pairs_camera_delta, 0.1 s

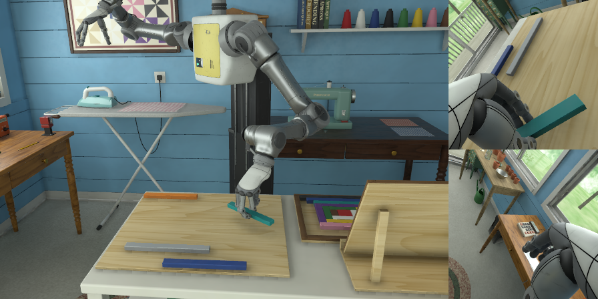R -570 -474 1652, 1 95 31, -84 18 -51, 104, tips 9 -10 133, 25 112 135, 7 113 135, -11 113 131. L 79 189 1153, 11 91 40, 67 -36 65, 19, tips 16 -33 134, 26 -67 136, 7 -68 135, -11 -45 66. Base. Camera 604, -2 -95 -31

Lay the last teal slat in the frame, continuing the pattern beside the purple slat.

R: position x=+0 y=+0 z=+0 | L: position x=+41 y=-4 z=+11 rotation rx=+1.8 ry=+9.9 rz=+1.8 grip=-15 thumb thumb_x=+0 thumb_y=-4 thumb_z=-1 index index_x=-1 index_y=+3 index_z=-1 middle middle_x=+0 middle_y=+1 middle_z=-1 ring ring_x=+0 ring_y=+0 ring_z=+0 | base forward=+0 left=+0 turn_left=+0.0
